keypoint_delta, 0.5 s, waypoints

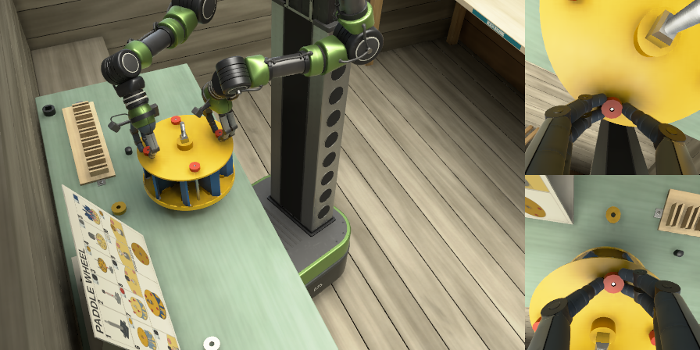R -310 1042 1123, 0 100 2, -58 -1 81, 18, tips 0 -18 145, 12 17 146, -12 17 146. L -123 1042 1193, 0 100 0, -69 0 73, 19, tips 0 20 145, 12 -16 146, -12 -17 146. Base. Camera 1230, 0 71 70, 100 1 0

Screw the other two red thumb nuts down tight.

R500499501473499505527501488t500513494i500491496m500491496 L501499499528500500473501508t500485494i500510497m500510497 B500500500
